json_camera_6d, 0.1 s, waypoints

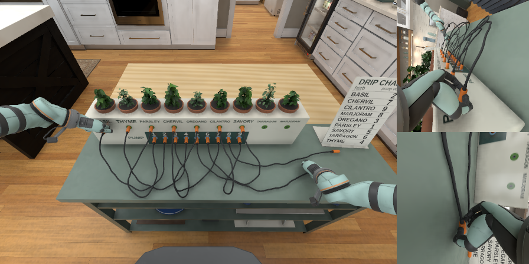R 456 157 695, 59 30 75, -39 -70 59, 3, tips 14 28 89, 15 51 91, 5 36 61. L -365 -2 687, 4 21 98, -100 -6 6, 2, tips 16 -29 90, 16 -49 91, 5 -38 52. Base. Head 0 45. Camera 1410, 0 -65 -76
{"right": {"position": [0.456, 0.157, 0.695], "rotation": [-0.705, 0.643, 0.299, -0.390, -0.704, 0.594], "gripper": 0.003, "thumb": [0.014, 0.028, 0.089], "index": [0.015, 0.051, 0.091], "middle": [0.005, 0.036, 0.061]}, "left": {"position": [-0.365, -0.002, 0.687], "rotation": [-0.072, 0.975, -0.210, -0.996, -0.062, 0.057], "gripper": 0.002, "thumb": [0.016, -0.029, 0.090], "index": [0.016, -0.049, 0.091], "middle": [0.005, -0.038, 0.052]}, "base": [0.000, 0.000, 0.000], "head": [0.000, 0.778]}

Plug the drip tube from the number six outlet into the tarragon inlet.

{"right": {"position": [0.456, 0.158, 0.696], "rotation": [-0.706, 0.644, 0.295, -0.392, -0.702, 0.595], "gripper": 0.000, "thumb": [0.016, 0.044, 0.081], "index": [0.019, 0.034, 0.081], "middle": [0.005, 0.036, 0.057]}, "left": {"position": [-0.366, -0.005, 0.689], "rotation": [-0.091, 0.973, -0.210, -0.995, -0.080, 0.062], "gripper": 0.000, "thumb": [0.017, -0.046, 0.081], "index": [0.018, -0.033, 0.082], "middle": [0.005, -0.038, 0.052]}, "base": [0.000, 0.001, 0.000], "head": [-0.012, 0.769]}
